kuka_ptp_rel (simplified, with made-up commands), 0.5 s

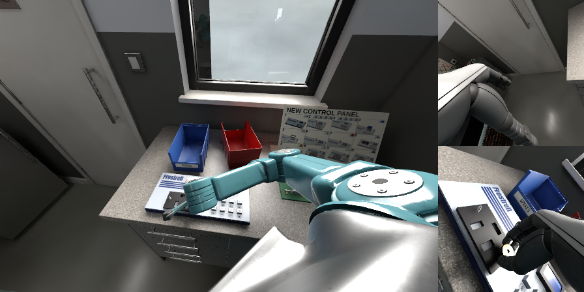R joints 47 37 -75 129 15 -106 95, 383 -147 57, 0 0 -100, 94 -34 0, 19, tips 15 29 124, 24 64 126, 6 63 125. L joints 72 65 -31 124 74 -104 45, 419 321 352, 0 0 -100, -100 0 0, 96, tips 15 12 123, 21 -106 124, 4 -106 125. Torso joints 410. Base. Head -37 41. Camera 105 -50 565, 60 -45 -66, -60 -80 0

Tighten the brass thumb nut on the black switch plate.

R: PTP_REL {A1 9.08, A2 18.86, A3 -6.03, A4 -0.92, A5 20.61, A6 48.70, A7 -49.83}
R: GRIP(24.9)
R: SET_thumb({thumb_x 0.6, thumb_y -3.6, thumb_z 0.1})
R: SET_index({index_x -0.1, index_y 3.0, index_z 0.1})
R: SET_middle({middle_x -0.1, middle_y 2.4, middle_z -0.3})
L: PTP_REL {A1 -0.07, A2 0.08, A3 0.04, A4 -0.10, A5 0.02, A6 0.11, A7 -0.13}
